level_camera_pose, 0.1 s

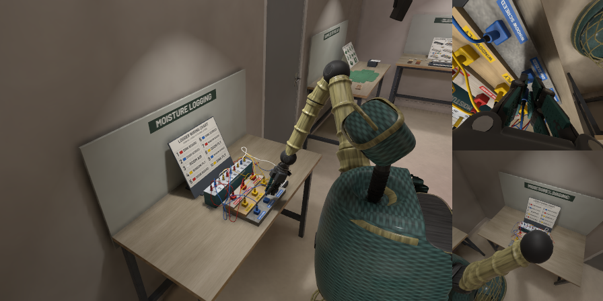R 203 1059 1290, -39 92 -7, 18 0 -98, 11. Base. Camera 1166, -2 52 86, 100 5 0
R551765573461592493518500402011 B500500500

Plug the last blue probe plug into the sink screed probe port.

R551767573462592493518500402000
